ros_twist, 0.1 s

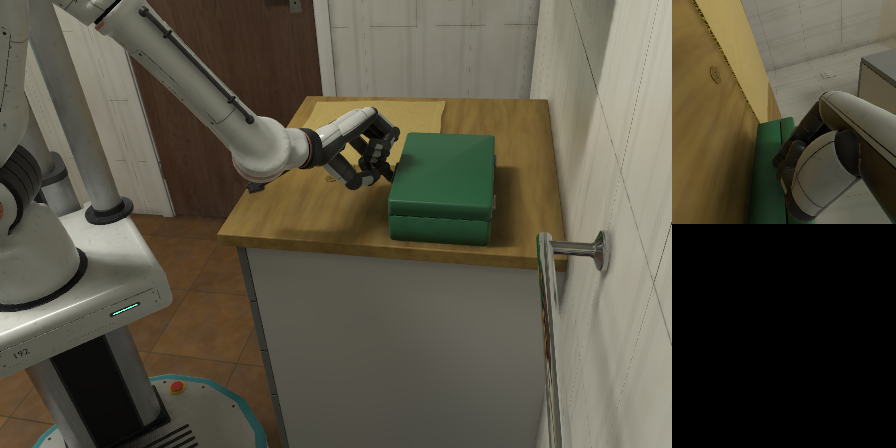R 218 616 57, 31 64 -70, -63 69 35, 0, tips 30 63 114, 25 68 177, 9 62 105, -14 57 94, -32 55 84. Camera 995 73 620, -72 39 -57, 53 85 -9

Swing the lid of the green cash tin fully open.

twist: {linear: {x: 0.013, y: 0.012, z: 0.103}, angular: {x: 0.04, y: -0.02, z: 0.05}}
gripper: {position: 0.000}
thumb: {thumb_x: 0.000, thumb_y: 0.000, thumb_z: 0.000}
index: {index_x: 0.000, index_y: 0.000, index_z: 0.000}
middle: {middle_x: 0.000, middle_y: 0.000, middle_z: 0.000}
ring: {ring_x: 0.000, ring_y: 0.000, ring_z: 0.000}
little: {little_x: 0.000, little_y: 0.000, little_z: 0.000}
